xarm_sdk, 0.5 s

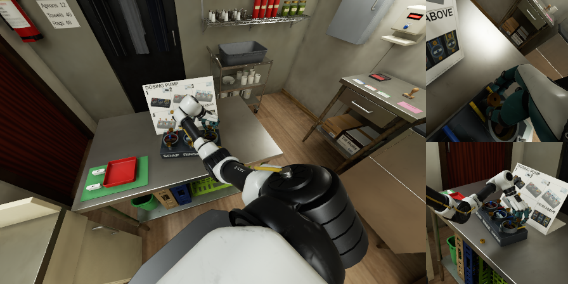R 521 -424 104, 0 1 -100, -24 -97 -1, 32, tips 15 23 124, 23 70 125, 6 71 125, -10 40 66, -21 39 60. Base. Head -40 50. Camera 52 -53 682, 49 -41 -77, -64 -77 0
arm.set_servo_cartesian([521.4, -423.9, 104.3, -179.6, -0.1, -14.1])
arm.set_gripper_position(286)
arm.move_thumb(14.7, 23.1, 124.0)
arm.move_index(23.4, 69.9, 125.3)
arm.move_middle(6.3, 70.9, 125.1)
arm.move_ring(-9.9, 40.1, 66.2)
arm.move_little(-21.4, 38.8, 59.9)
base.move(0.0, 0.0, 0.0)
head.move(-40.0, 49.9)

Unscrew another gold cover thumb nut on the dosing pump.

arm.set_servo_cartesian([520.7, -423.6, 105.1, -179.9, 0.1, -37.9])
arm.set_gripper_position(283)
arm.move_thumb(14.6, 23.2, 124.0)
arm.move_index(24.0, 70.5, 125.3)
arm.move_middle(5.8, 71.1, 125.2)
arm.move_ring(-10.0, 40.2, 65.7)
arm.move_little(-21.0, 39.2, 59.7)
base.move(0.0, 0.1, 0.0)
